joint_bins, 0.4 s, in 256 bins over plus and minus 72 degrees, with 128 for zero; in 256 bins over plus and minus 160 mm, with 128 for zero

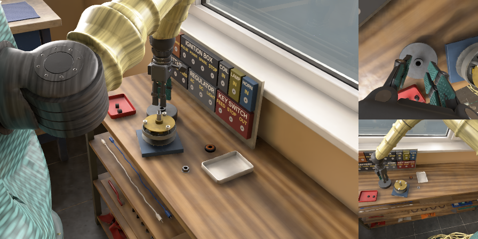R joints 111 28 19 83 -47 -38 -50, 820 -362 82, -1 0 -100, -95 32 1, 42. Torso joints 770. Base. Camera -564 -397 898, 84 -2 -55, -1 -100 2

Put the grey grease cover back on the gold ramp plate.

126 128 128 127 128 128 127 86 128 128 128 128
